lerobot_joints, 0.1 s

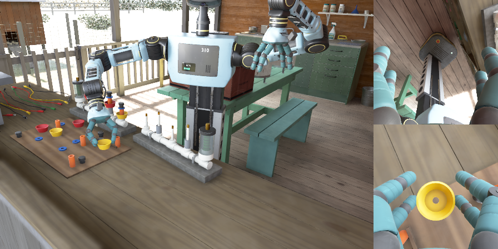R joints 64 63 -76 96 -92 43 -106, 582 -229 964, 47 45 -76, 69 -73 0, 49, tips 18 -33 131, 19 33 131, -19 33 131, -19 -34 131. L joints 160 72 -123 110 -59 115 -11, 349 339 1254, 0 0 -100, 64 -77 0, 112, tips 19 66 131, 19 -66 131, -19 -66 131, -19 66 131. Torso joints 750. Base. Camera 1413 355 1465, -88 -27 -40, -31 95 3
{"right_j1.pos": 64.2, "right_j2.pos": 62.7, "right_j3.pos": -75.8, "right_j4.pos": 96.1, "right_j5.pos": -92.1, "right_j6.pos": 42.7, "right_j7.pos": -105.8, "right_grip.pos": 44, "right_thumb_x.pos": 18.4, "right_thumb_y.pos": -32.6, "right_thumb_z.pos": 131.4, "right_index_x.pos": 18.6, "right_index_y.pos": 32.8, "right_index_z.pos": 130.7, "right_middle_x.pos": -18.6, "right_middle_y.pos": 33.1, "right_middle_z.pos": 130.6, "right_ring_x.pos": -18.6, "right_ring_y.pos": -33.5, "right_ring_z.pos": 130.8, "left_j1.pos": 160.1, "left_j2.pos": 72.1, "left_j3.pos": -123.5, "left_j4.pos": 110.2, "left_j5.pos": -59.3, "left_j6.pos": 115.0, "left_j7.pos": -11.2, "left_grip.pos": 100, "left_thumb_x.pos": 18.6, "left_thumb_y.pos": 66.1, "left_thumb_z.pos": 131.0, "left_index_x.pos": 18.6, "left_index_y.pos": -66.1, "left_index_z.pos": 131.1, "left_middle_x.pos": -18.6, "left_middle_y.pos": -66.1, "left_middle_z.pos": 131.1, "left_ring_x.pos": -18.6, "left_ring_y.pos": 66.1, "left_ring_z.pos": 131.0, "t1.pos": 749.9, "forward.pos": 0.0, "left.pos": 0.0, "turn_left.pos": 0.0}

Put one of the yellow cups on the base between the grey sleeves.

{"right_j1.pos": 67.3, "right_j2.pos": 60.1, "right_j3.pos": -77.0, "right_j4.pos": 107.1, "right_j5.pos": -110.1, "right_j6.pos": 46.7, "right_j7.pos": -78.3, "right_grip.pos": 44, "right_thumb_x.pos": 18.4, "right_thumb_y.pos": -32.6, "right_thumb_z.pos": 130.6, "right_index_x.pos": 18.6, "right_index_y.pos": 33.1, "right_index_z.pos": 130.8, "right_middle_x.pos": -18.6, "right_middle_y.pos": 32.5, "right_middle_z.pos": 130.4, "right_ring_x.pos": -18.6, "right_ring_y.pos": -33.1, "right_ring_z.pos": 130.6, "left_j1.pos": 160.1, "left_j2.pos": 72.1, "left_j3.pos": -123.5, "left_j4.pos": 110.2, "left_j5.pos": -59.3, "left_j6.pos": 115.0, "left_j7.pos": -11.2, "left_grip.pos": 100, "left_thumb_x.pos": 18.6, "left_thumb_y.pos": 66.1, "left_thumb_z.pos": 131.0, "left_index_x.pos": 18.6, "left_index_y.pos": -66.1, "left_index_z.pos": 131.1, "left_middle_x.pos": -18.6, "left_middle_y.pos": -66.1, "left_middle_z.pos": 131.1, "left_ring_x.pos": -18.6, "left_ring_y.pos": 66.1, "left_ring_z.pos": 131.0, "t1.pos": 749.9, "forward.pos": 0.0, "left.pos": 0.0, "turn_left.pos": 0.0}
